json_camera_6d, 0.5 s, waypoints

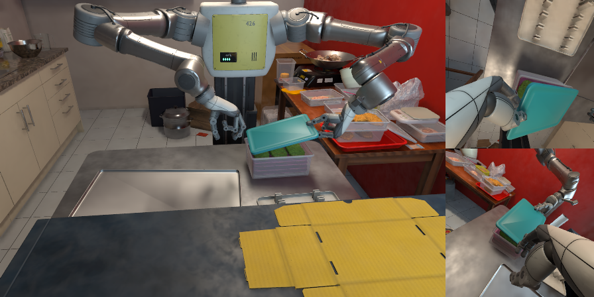R 10 -45 1029, 1 87 48, 99 -6 9, 40, tips 14 22 134, 26 78 135, 7 79 135, -11 44 71. L 295 -78 1051, -84 -6 54, -19 -90 -40, 0, tips 18 -45 133, 24 -58 135, 9 -56 134, -11 -46 60. Base. Camera 614, -1 -87 -48
{"right": {"position": [0.010, -0.045, 1.029], "rotation": [-0.104, -0.481, 0.871, 0.995, -0.057, 0.088], "gripper": 0.040, "thumb": [0.014, 0.022, 0.134], "index": [0.026, 0.078, 0.135], "middle": [0.007, 0.079, 0.135], "ring": [-0.011, 0.044, 0.071]}, "left": {"position": [0.295, -0.078, 1.051], "rotation": [-0.512, 0.434, -0.742, -0.188, -0.899, -0.396], "gripper": 0.000, "thumb": [0.018, -0.045, 0.133], "index": [0.024, -0.058, 0.135], "middle": [0.009, -0.056, 0.134], "ring": [-0.011, -0.046, 0.060]}, "base": [0.000, 0.000, 0.000]}

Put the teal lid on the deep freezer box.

{"right": {"position": [0.011, -0.044, 1.030], "rotation": [-0.104, -0.481, 0.871, 0.995, -0.056, 0.088], "gripper": 0.040, "thumb": [0.014, 0.022, 0.134], "index": [0.026, 0.078, 0.135], "middle": [0.007, 0.079, 0.135], "ring": [-0.010, 0.044, 0.071]}, "left": {"position": [0.294, -0.077, 1.065], "rotation": [-0.501, 0.468, -0.728, -0.175, -0.878, -0.445], "gripper": 0.000, "thumb": [0.015, -0.068, 0.122], "index": [0.023, -0.047, 0.130], "middle": [0.006, -0.046, 0.129], "ring": [-0.011, -0.046, 0.061]}, "base": [0.000, 0.000, 0.000]}
